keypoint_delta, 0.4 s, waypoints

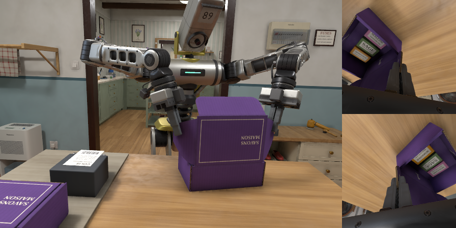R 26 180 618, 32 93 -15, 41 1 91, 2. L 319 177 674, -24 94 -26, 72 -1 -69, 2. Base. Camera 355, 1 21 98, 100 -3 0

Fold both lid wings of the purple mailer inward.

R536502540464500479475500458 L452502524543500493540500470 B500500500
